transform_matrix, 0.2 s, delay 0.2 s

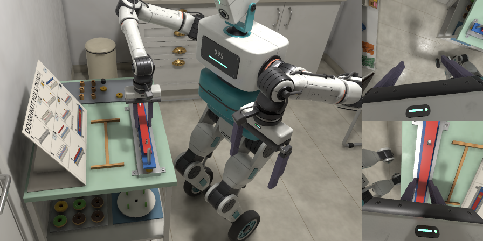R 431 -81 74, 0 0 -100, 89 -45 0, 40. L 430 449 300, 0 0 -100, 0 -100 0, 128. Base. Camera 998 816 972, -50 -59 -64, -79 61 6
right matrix: 0.451 0.892 0.001 0.431 0.892 -0.451 -0.001 -0.081 0.000 0.002 -1.000 0.074; gripper: 0.040
left matrix: 1.000 0.000 -0.001 0.430 0.000 -1.000 -0.002 0.449 -0.001 0.002 -1.000 0.300; gripper: 0.128
base: 0.000 0.000 0.000

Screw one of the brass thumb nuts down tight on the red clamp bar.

right matrix: 0.444 0.896 0.002 0.431 0.896 -0.444 -0.001 -0.082 0.000 0.002 -1.000 0.083
left matrix: 1.000 0.000 0.000 0.430 0.000 -1.000 -0.002 0.449 0.000 0.002 -1.000 0.300
